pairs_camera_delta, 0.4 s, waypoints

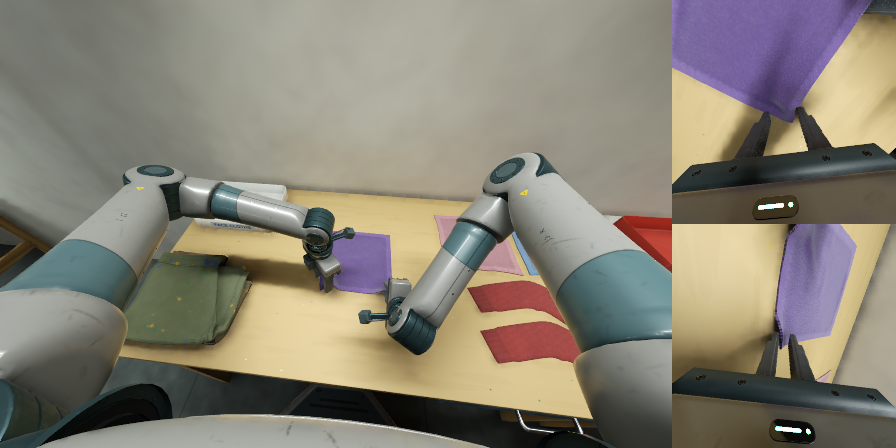R 159 200 688, 6 0 100, 7 -100 0, 18. L -40 180 708, 0 67 74, 55 62 -56, 51. Base. Head 5 48. Camera 1473, 0 -67 -75

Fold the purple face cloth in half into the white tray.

R: position x=-2 y=+1 z=-17 rotation rx=-5.5 ry=-0.2 rz=+0.5 | L: position x=+0 y=-12 z=-14 | base forward=+0 left=+0 turn_left=+0.0
